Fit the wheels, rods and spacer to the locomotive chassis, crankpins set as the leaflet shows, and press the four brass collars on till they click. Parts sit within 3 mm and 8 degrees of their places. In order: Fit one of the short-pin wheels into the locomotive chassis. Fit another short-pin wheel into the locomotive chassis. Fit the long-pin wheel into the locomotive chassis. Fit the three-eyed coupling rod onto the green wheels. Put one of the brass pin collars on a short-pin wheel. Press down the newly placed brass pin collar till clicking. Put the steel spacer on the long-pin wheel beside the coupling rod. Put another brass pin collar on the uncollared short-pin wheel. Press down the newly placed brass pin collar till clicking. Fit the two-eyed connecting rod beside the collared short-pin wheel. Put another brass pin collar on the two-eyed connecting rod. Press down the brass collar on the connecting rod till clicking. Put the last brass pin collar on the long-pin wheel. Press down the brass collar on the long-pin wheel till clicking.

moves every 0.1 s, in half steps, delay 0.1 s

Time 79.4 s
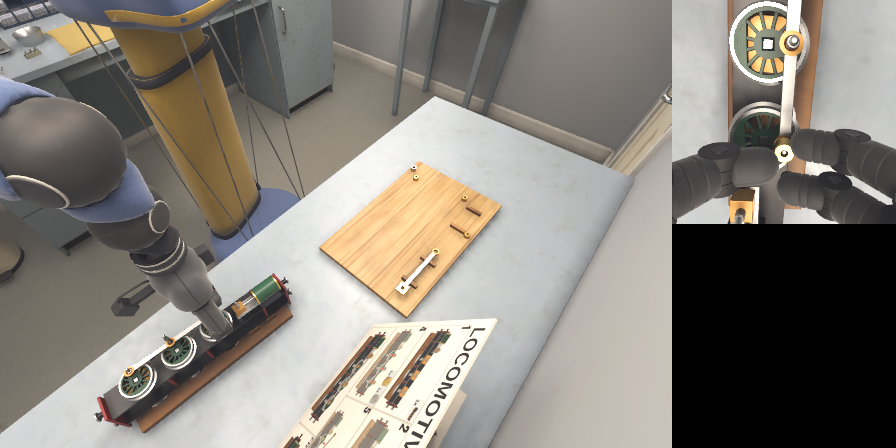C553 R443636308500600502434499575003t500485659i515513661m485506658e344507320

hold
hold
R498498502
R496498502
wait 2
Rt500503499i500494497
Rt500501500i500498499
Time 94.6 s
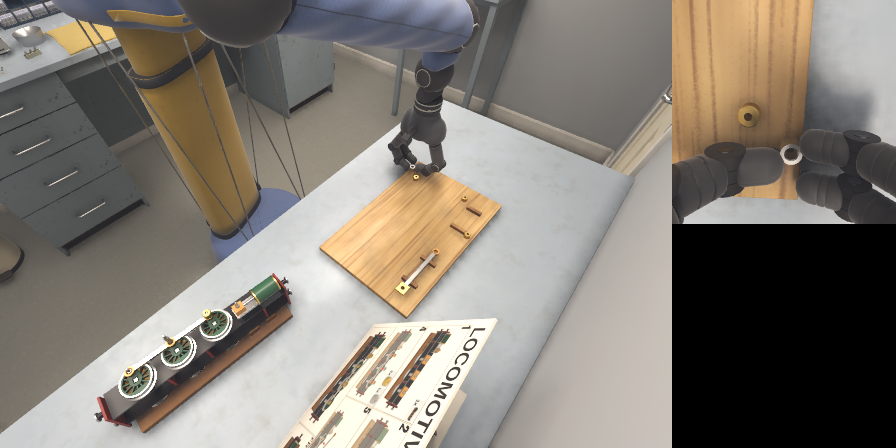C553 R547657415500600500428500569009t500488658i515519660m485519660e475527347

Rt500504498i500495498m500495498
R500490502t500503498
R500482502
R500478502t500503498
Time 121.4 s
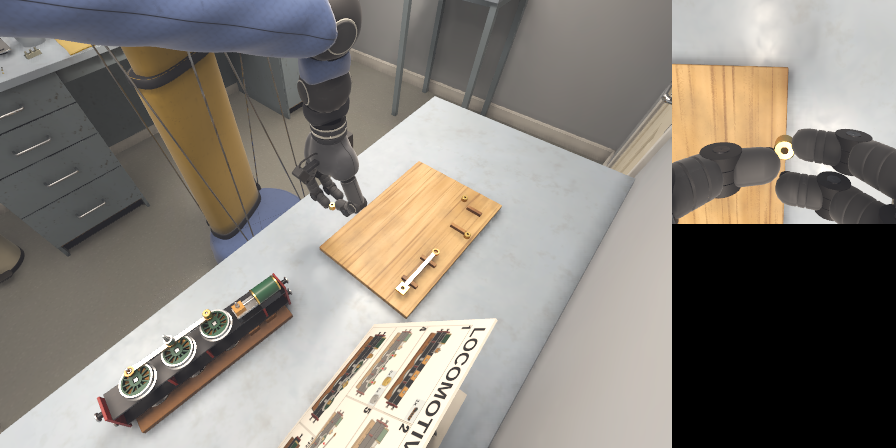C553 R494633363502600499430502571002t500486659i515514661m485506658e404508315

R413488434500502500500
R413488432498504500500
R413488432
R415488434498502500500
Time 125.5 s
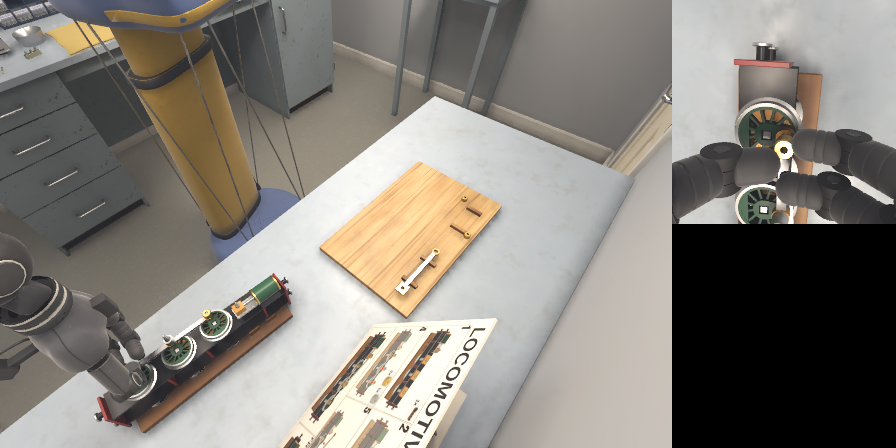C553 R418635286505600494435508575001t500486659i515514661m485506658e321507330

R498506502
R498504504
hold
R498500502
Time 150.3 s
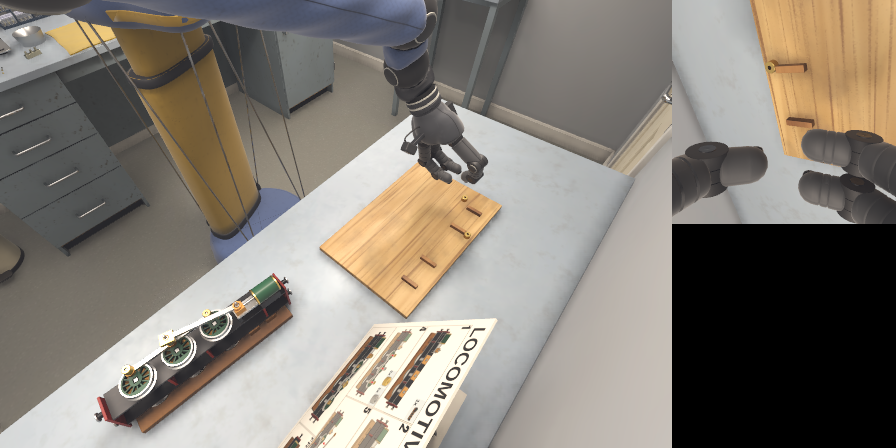C553 R563631380547586481452543577020t500478659i515520661m485521660e446510327

R554538538525500557500e634498586
R541550530520500551500e620520586
R529552523516500541500
R519542513509500528500
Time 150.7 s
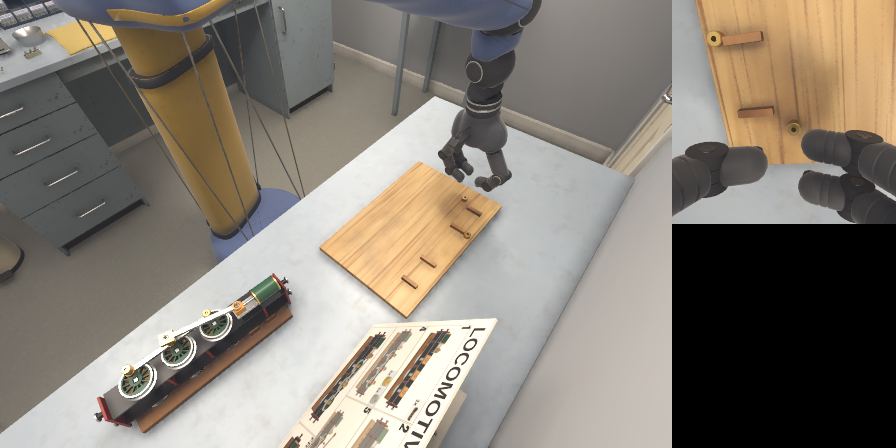C553 R573641386511599496442509581020t500478659i515520661m485521660e472509343

R508534508505500516500
R502518504
hold
R498496504
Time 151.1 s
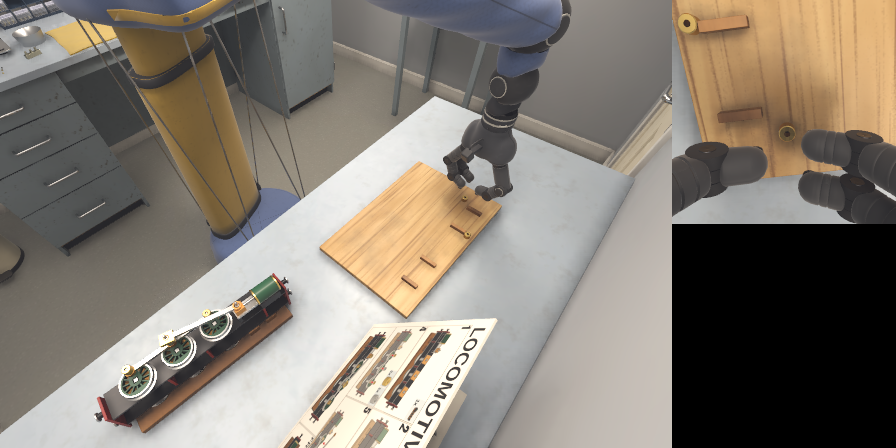C553 R575648388500600500441500581020t500478659i515520661m485521660e482514352

hold
hold
hold
R498498502
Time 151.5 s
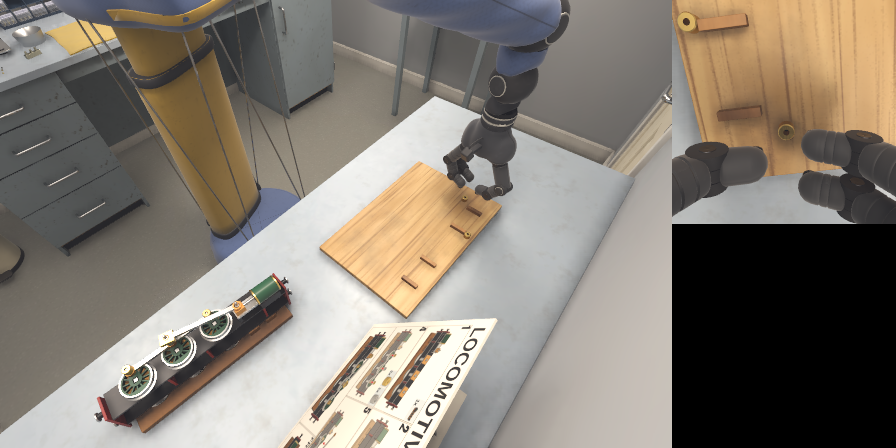C553 R575647388501600500441501581020t500478659i515520661m485521660e482514352

hold
R498498502
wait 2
R498500502
R498512504
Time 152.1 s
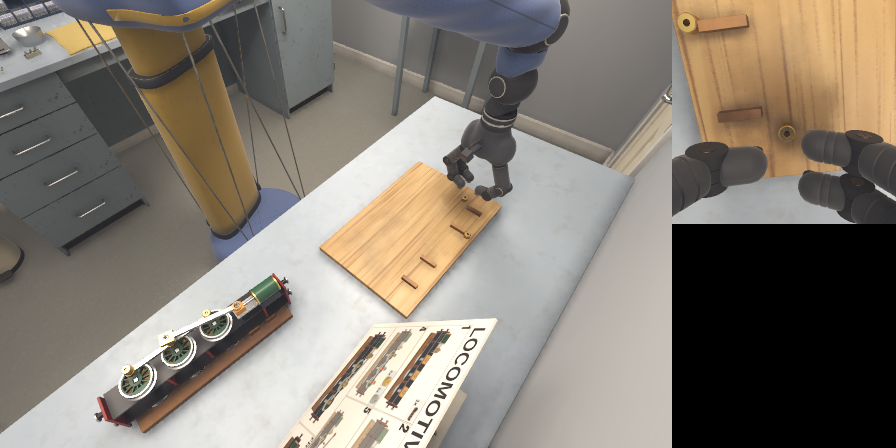C553 R575648388501600500441501581020t500478659i515520661m485521660e482514352

R498528506500500502500
R498534506
R500530504
R500520502
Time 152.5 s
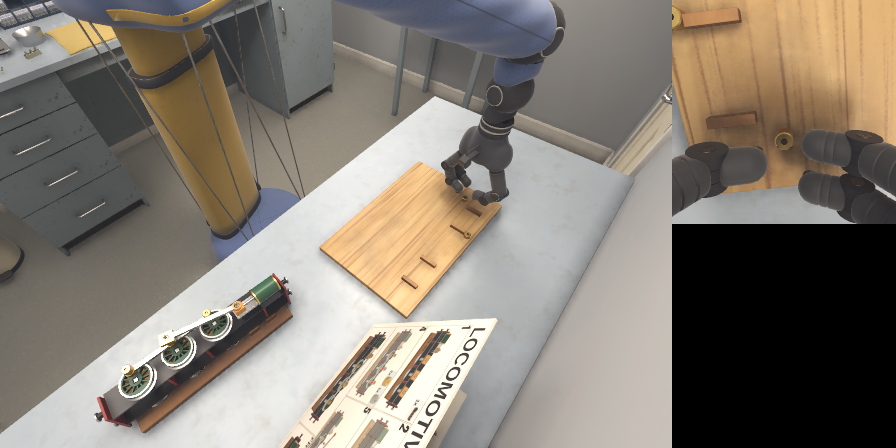C553 R574653388499600500441500581020t500478659i515520661m485521660e483517354

R498514502
hold
R498500502
Rt500506500i500495500m500495500
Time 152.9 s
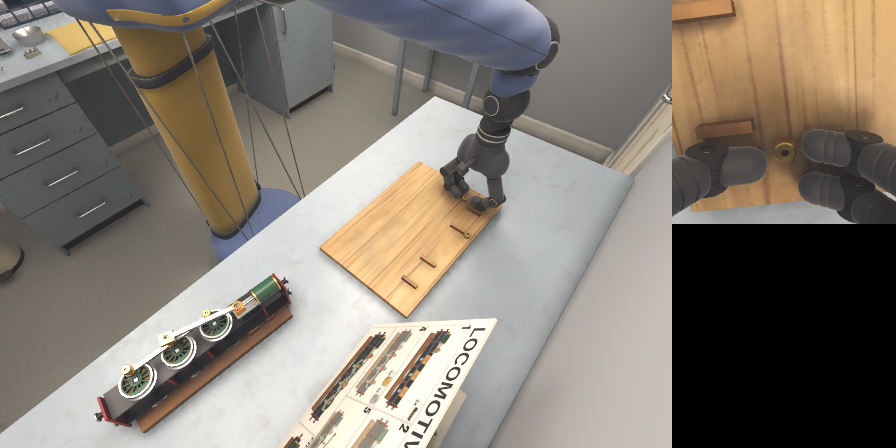C553 R574657388500600500441500581020t500478659i515520660m485521660e484520354

R498498502t500507500
Ri500495500m500495500
Rt500504500i500495500m500494500
Rt500503500i500495500m500495500
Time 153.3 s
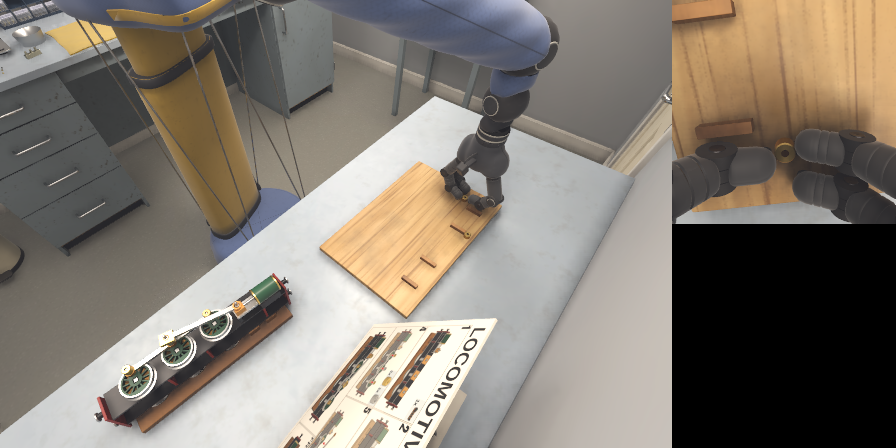C553 R574657388500600500441500581010t500484659i515516660m485516660e484520354

Rt500498500i500500499m500494500
Rm500494499
Rt500501499i500498499m500499499
Rt500504498i500496499m500500498
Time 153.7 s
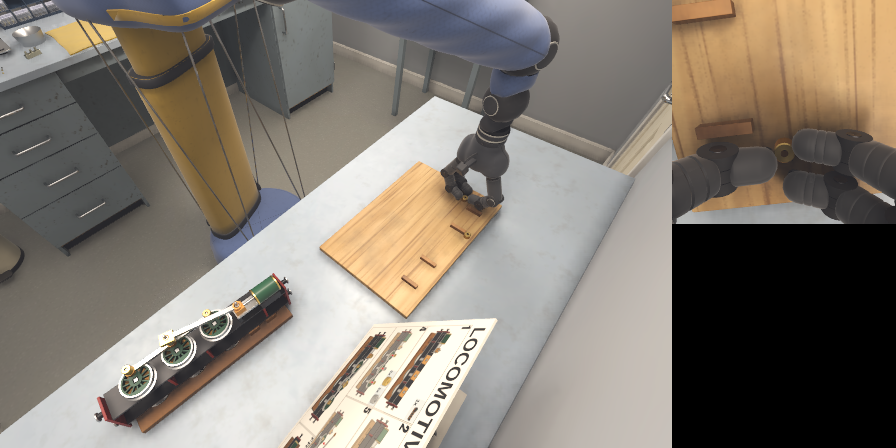C553 R574657388500600500441500581006t500483659i515515660m485510660e484520354

Rt500506497i500494498m500499498
hold
R498490502
R498484502t500505498m500499500
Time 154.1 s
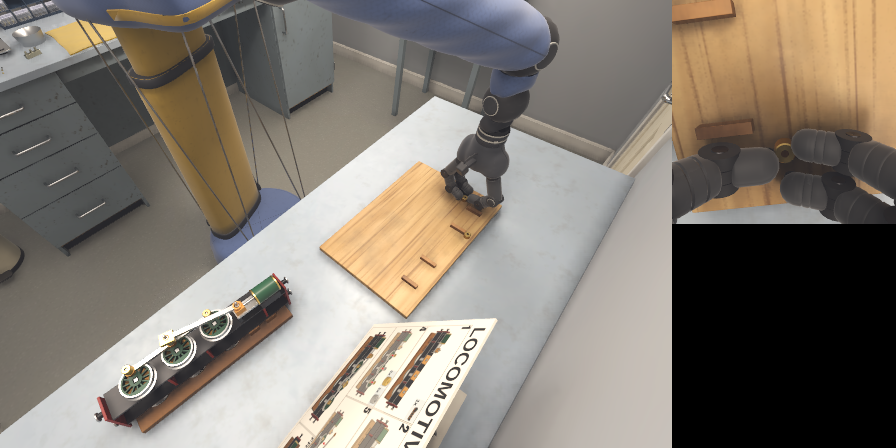C553 R574657388500600500441500581004t500485658i515514660m485508658e484520354

R500478504m500499500
R498476504i500493497
R498474504
R498476502
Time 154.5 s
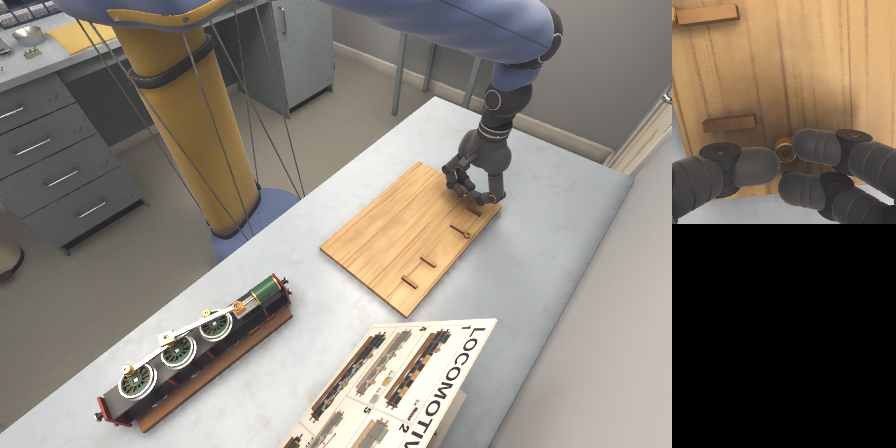C553 R574654388500600500441500581003t500486659i515514660m485507658e483518353

R500482502
hold
hold
R498498504
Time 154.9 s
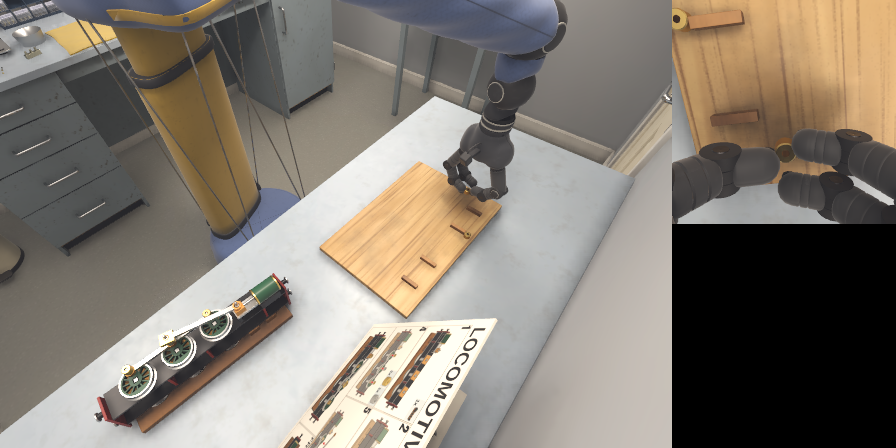C553 R574650388500600500441500581003t500486659i515514661m485507658e483516353

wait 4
R498496504
hold
hold
hold
R492480498
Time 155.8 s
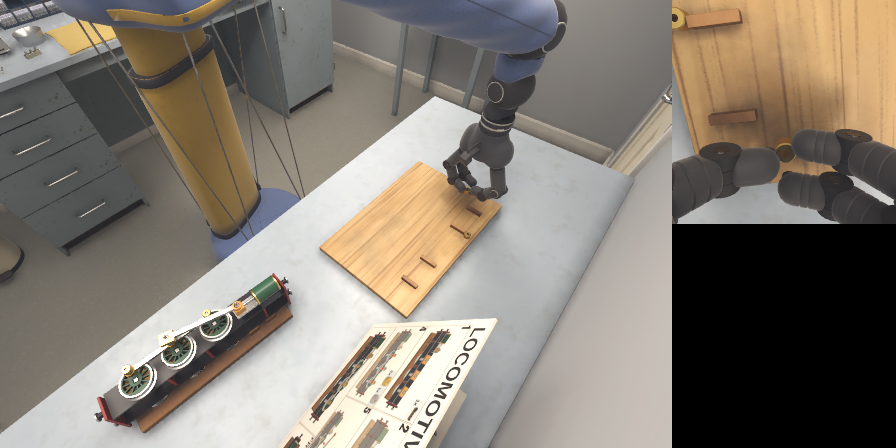C553 R574650388500600500441500581003t500486659i515514661m485507658e483516353

R484464493e487476487
R469454483
R455452474
R438452463
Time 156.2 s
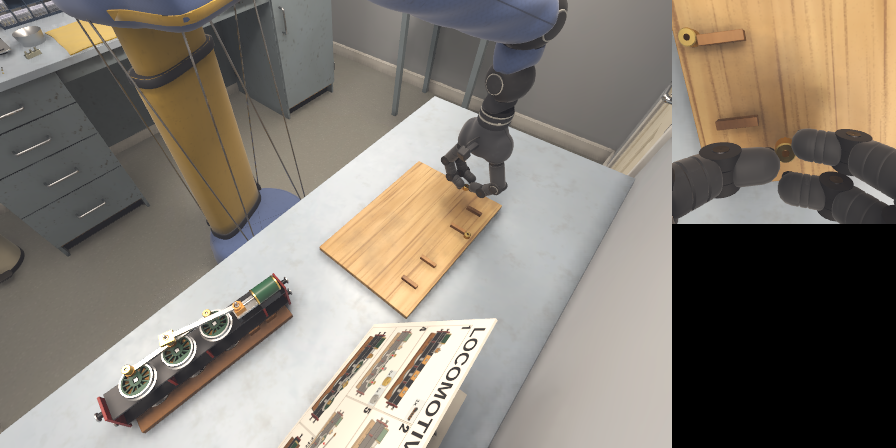C553 R571645386500600500441500581003t500486659i515514661m485507658e479511349

R424460454502498500500
R415468446
R411476444
R409480444500498502500e420482450
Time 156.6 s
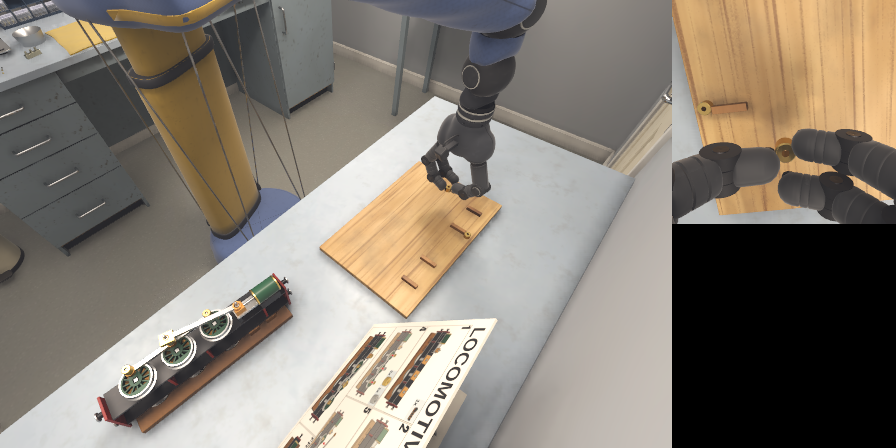C553 R556636376501600500440500580003t500486659i515514661m485507658e463506337

R409480444
R409480444502498502500
R409482444502496502500
R409480442i500492496m500499500
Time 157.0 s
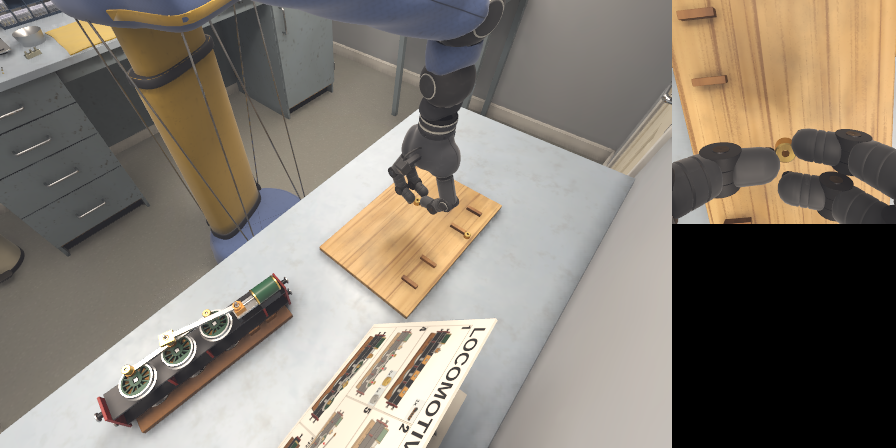C553 R537633364501600501439500579003t500486659i515514661m485507658e444502326

R409480442500498502500e406488466
R409482442500498502500e402490469
R411482444500496500500e403492475
R411480444
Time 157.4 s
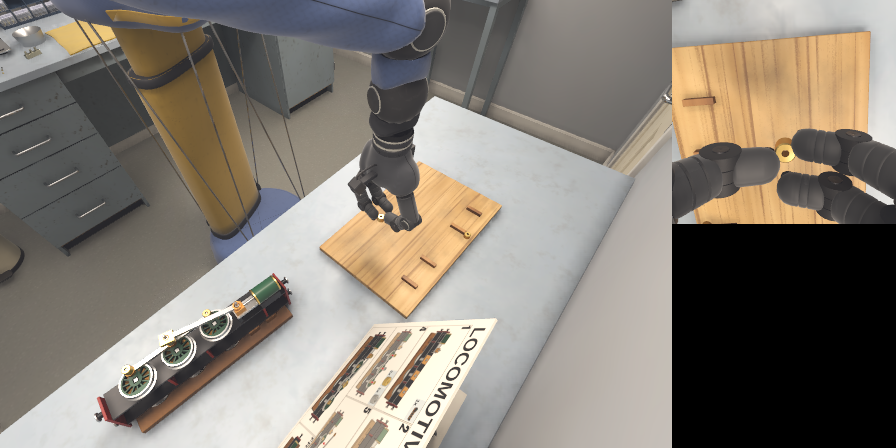C553 R517629351500600501438499578002t500486659i515514660m485506658e422500318

R409480444502498502500
R407482444502498502500
R409482442
R409480442500498502500
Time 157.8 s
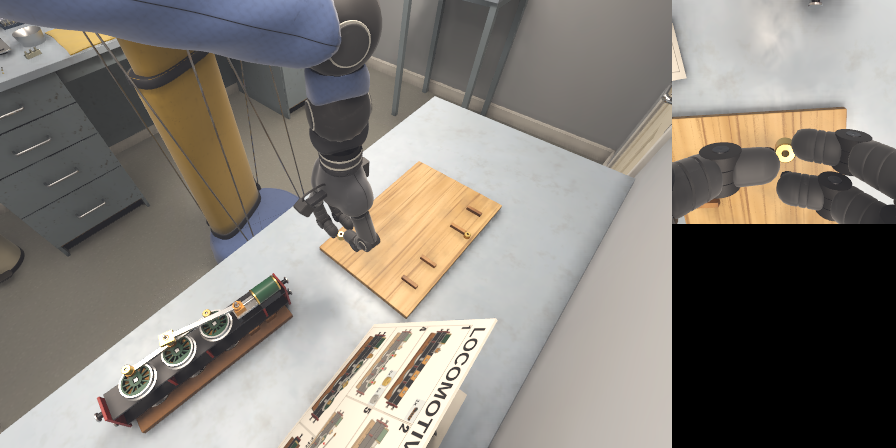C553 R498626338500600502436499577002t500486659i515514660m485506658e399499314

R409480444
R409482444500498500500
R411484444500498500500
R413488446
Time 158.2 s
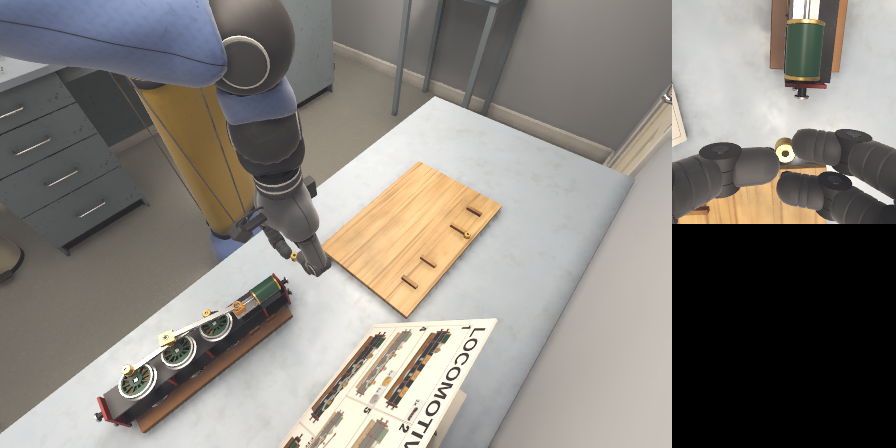C553 R479622325501600503435498576002t500486659i515514660m485506658e376500314

R420494450500498502500
R434504459
R448514468
R465520480
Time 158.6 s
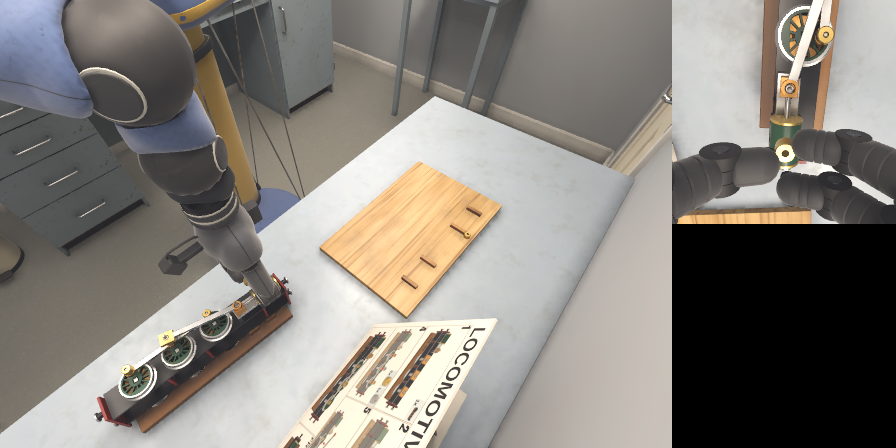C553 R462621314500600504434498575002t500486659i515514660m485506658e358503316

R477520489
R490512496498500500500
hold
hold
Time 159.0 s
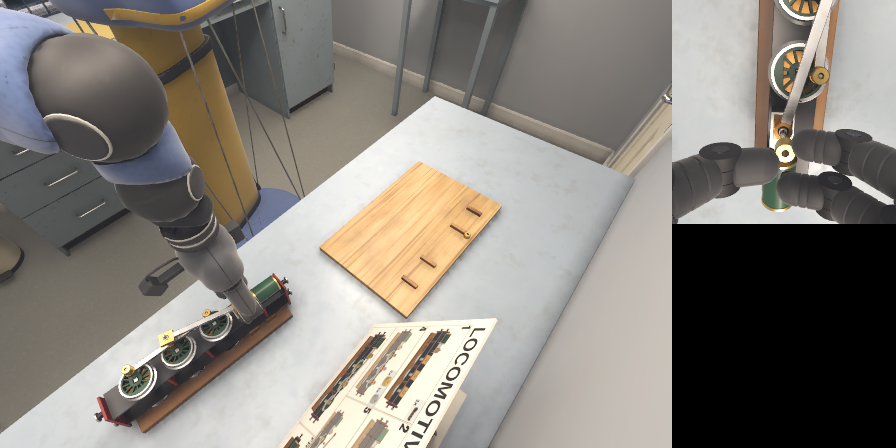C553 R457626311500600503434498575002t500486659i515514660m485506658e355504317

hold
hold
R498500502
R498504502498500500500
R498508502
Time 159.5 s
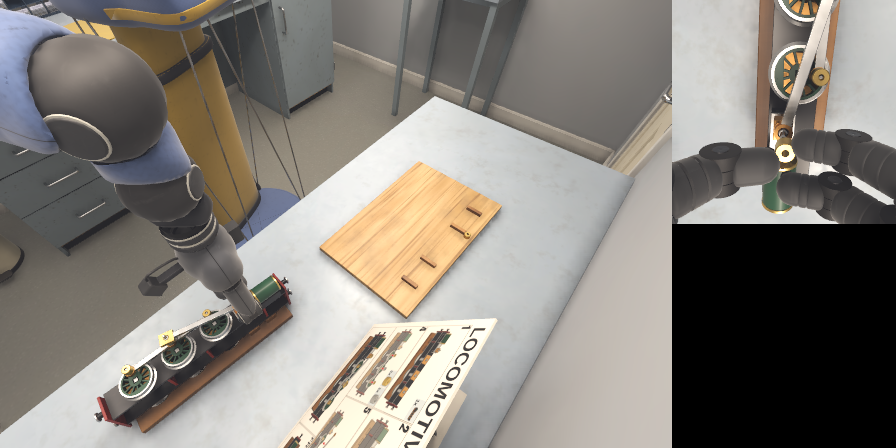C553 R456626311500600503434498575002t500486659i515514660m485506658e354504317

R500508502
R500506502
R498504502
R498502504
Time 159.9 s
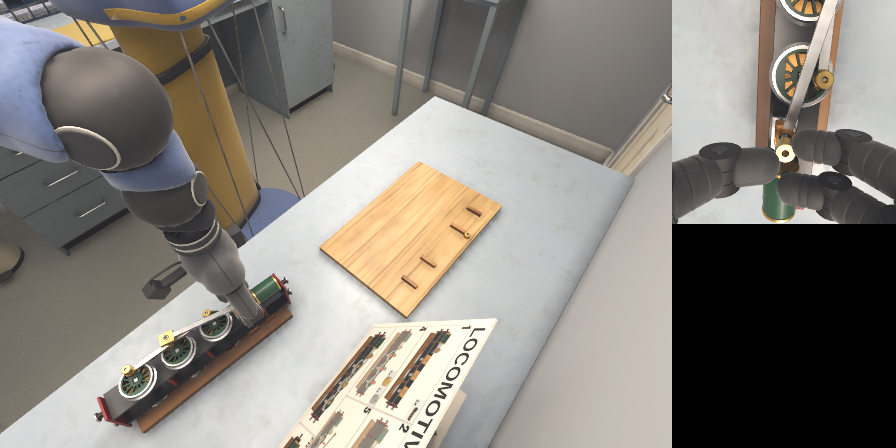C553 R457628310500600502434498575002t500486659i515514660m485506658e355504317

R498502504
R500504504
R500504502
R498504502t500504498i500491495
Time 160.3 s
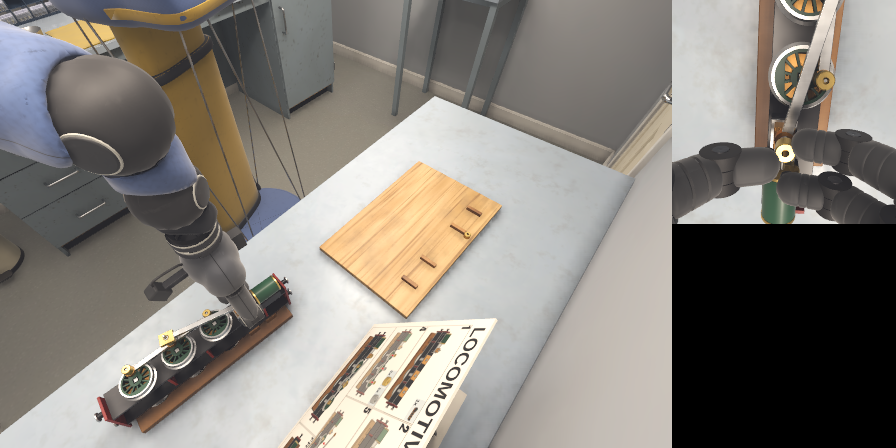C553 R456630310500600502434498575002t500486659i515514660m485506658e356504317

R498504502
R498502502
hold
hold
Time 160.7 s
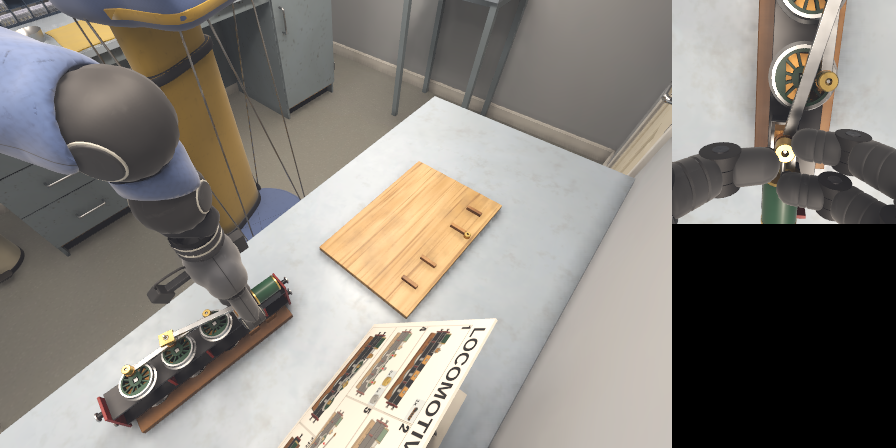C553 R457631310500600502434498575002t500485659i515514660m485506658e356505317

Rt500503499i500493496
Rt500501500i500498499
Rt500499500i500501500m500501500
Rt500498500i500502500m500502500
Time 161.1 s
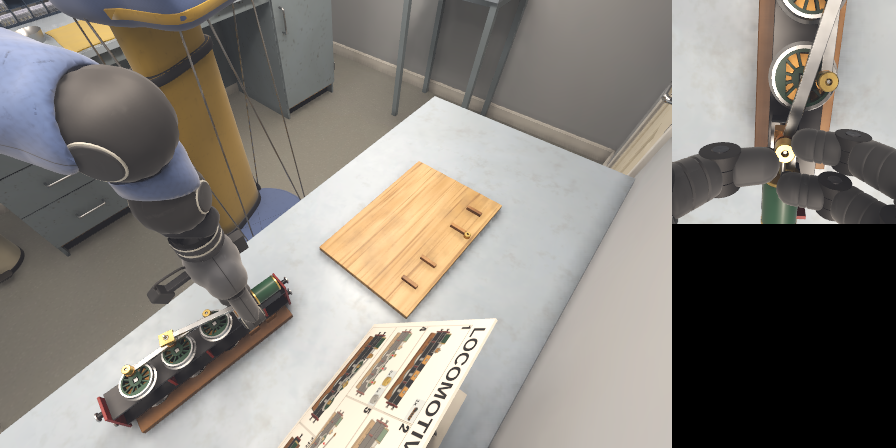C553 R456631310500600502434498575002t500485659i515514660m485506658e356505317

Rt500496500i500504500m500504500
Rt500495500i500505500m500505500
Ri500503500m500508501
Rt500499500i500501500m500507502
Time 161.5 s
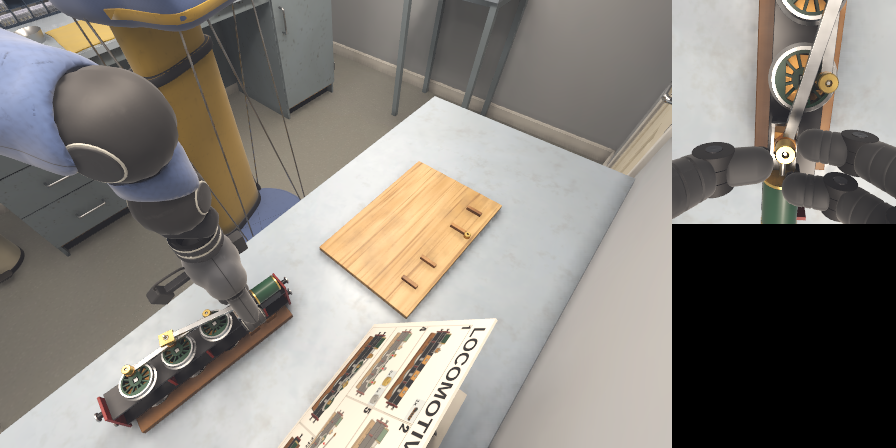C553 R456631310500600502434498575012t500481659i515519661m485511658e356505317

R500496504i500499500m500506502
hold
hold
R498486504
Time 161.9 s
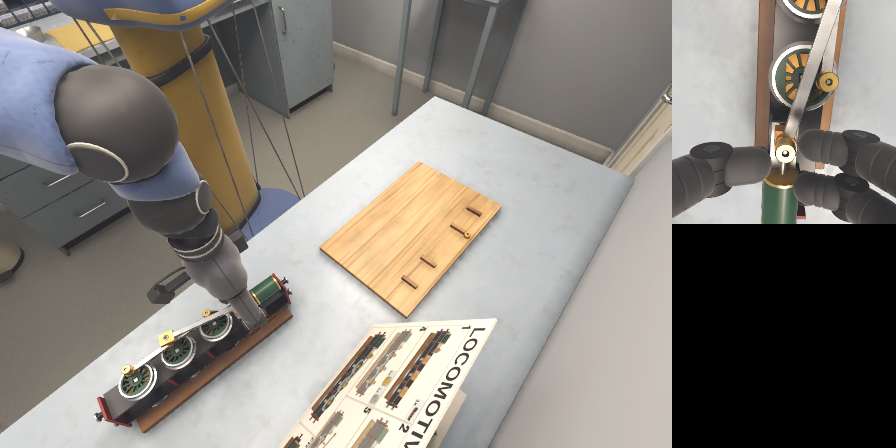C553 R457631310500600502434498575015t500480659i515518661m485517660e356505317

R496476504498500500500
R490476506
R484484511498500500500
R482492511
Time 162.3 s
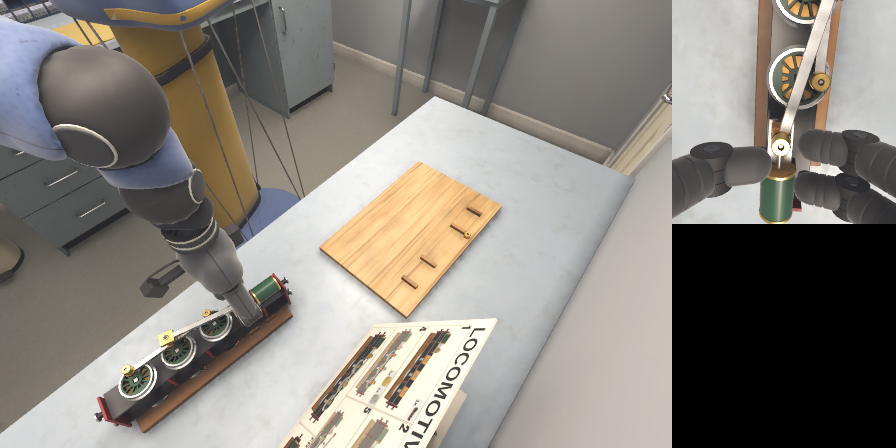C553 R455628311500600501434499575015t500480659i515518661m485518660e354504317

R482498509498500500500
R488504507
R496508504
R500510504
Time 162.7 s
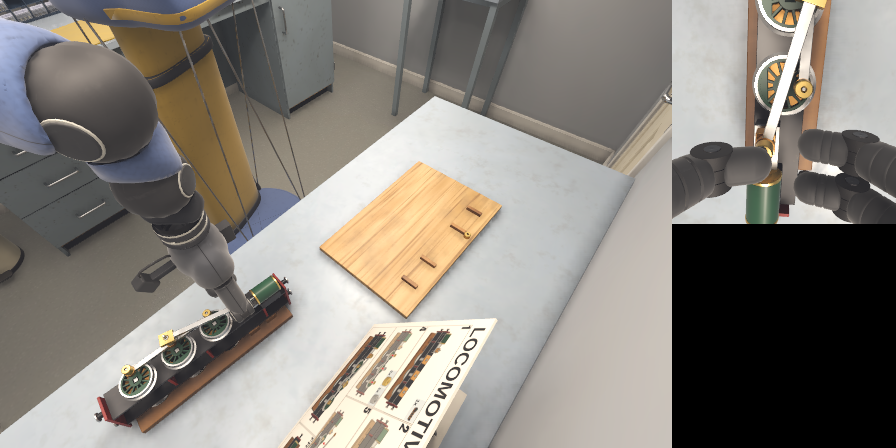C553 R452629312500600500434500575015t500480659i515518661m485518660e351505318

R500512504
R498520504
R498526504
R496524504
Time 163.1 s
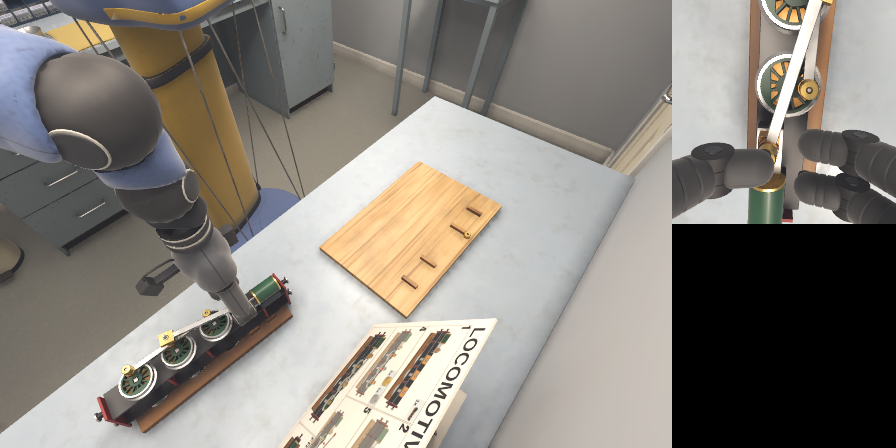C553 R453630311501600499434501575013t500482655i515518661m485518660e352505318

R494518506t500497506
R492506508
R492494508t500496508
R494486508t500496508
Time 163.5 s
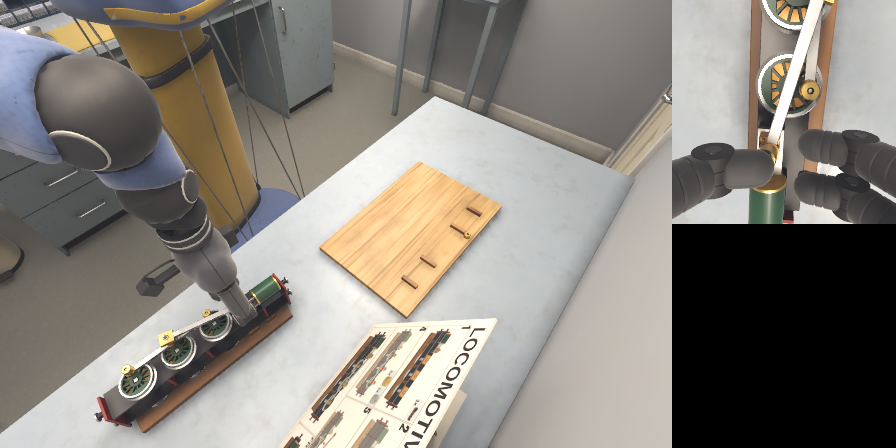C553 R453630311501600499434501575014t500482656i515518661m485518660e351505318

R498480506t500495506i500501500m500501500
R512484499t500495504
R524492495t500499499m500501500
R520504497t500502497
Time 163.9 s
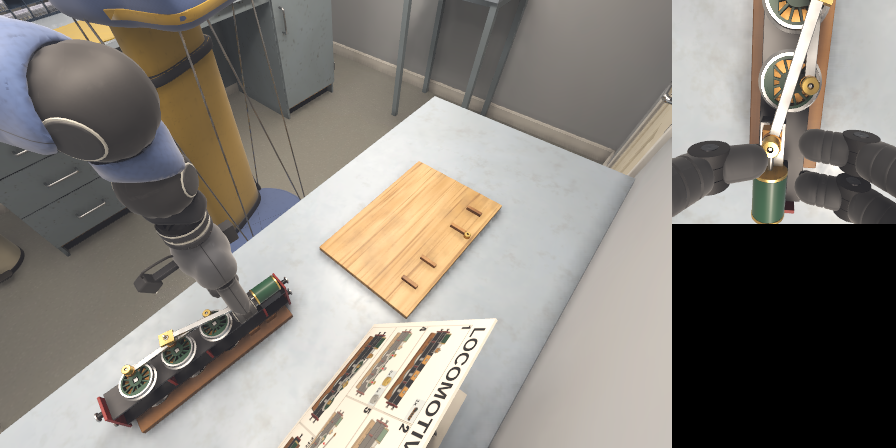C553 R455628311500600500434500575019t500477663i515519661m485518660e352505318

R508512500t500502496
R498514502
R496510502
R498504502
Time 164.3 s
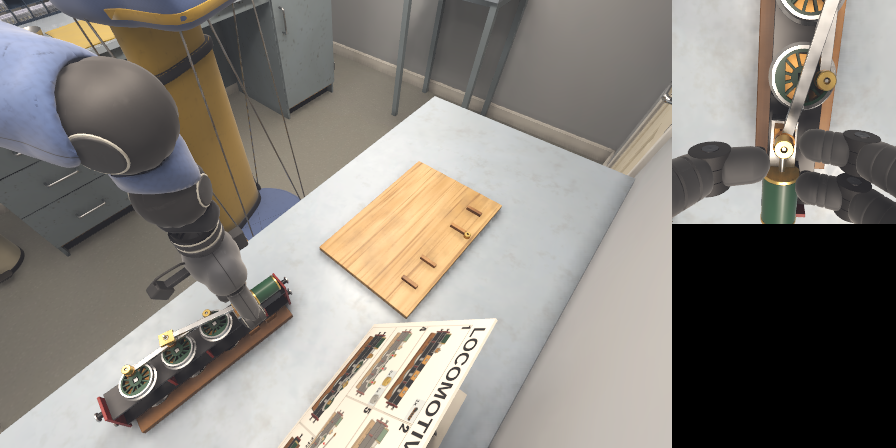C553 R456631311500600500434500575017t500479659i515519661m485519660e355505317

hold
R500498504
Rt500504500i500495500m500496500
Rt500505500i500494500m500495500
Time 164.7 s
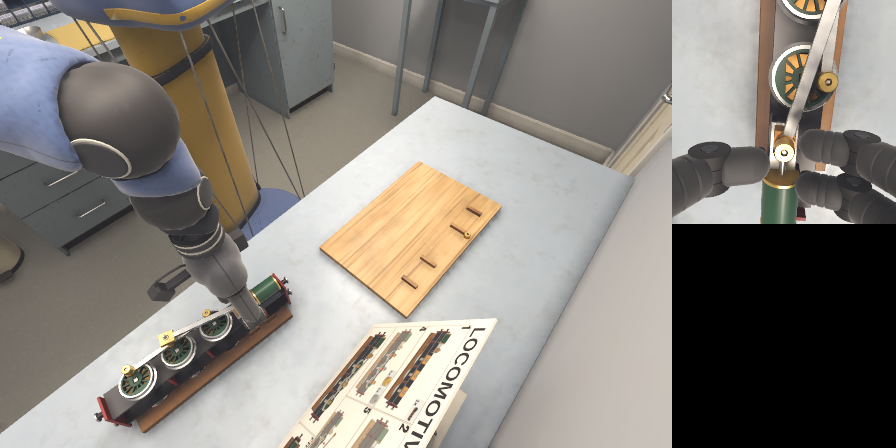C553 R456631311500600500434500575017t500479659i515519661m485519660e356505317

Rm500495500
Rt500504500i500494499m500495500
Rt500503500i500499499m500495500
Rt500498500m500495500
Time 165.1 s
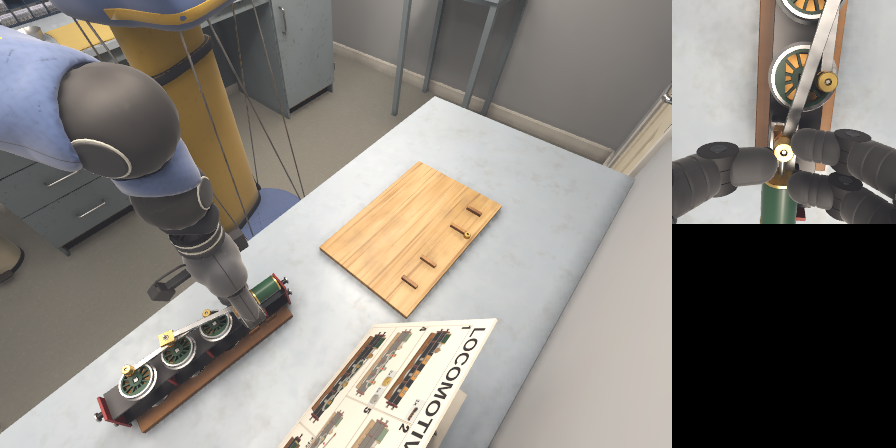C553 R456631311500600500434500575006t500484659i515513661m485512660e356505317

Rm500495500
Rt500502499i500497499m500500499
Rt500505497i500495498m500500498
Rt500504498i500496499m500501499
Rt500503499
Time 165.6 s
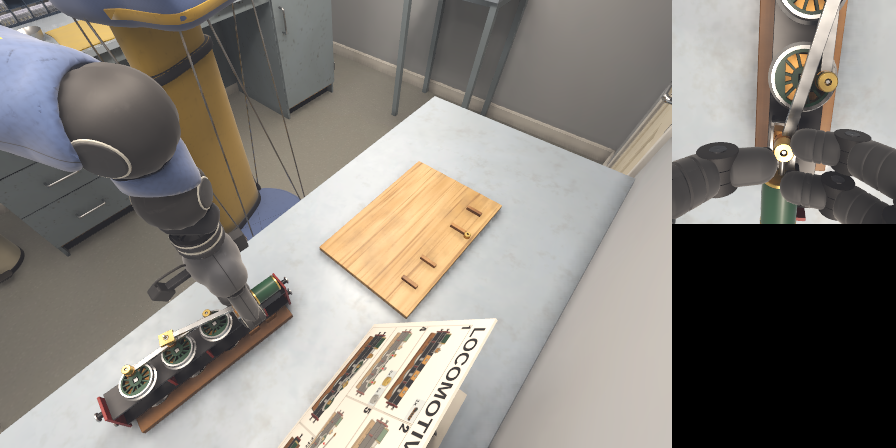C553 R456632310500600500434500575004t500484658i515513660m485509659e356505317

R498492504
R498490504
hold
hold
hold
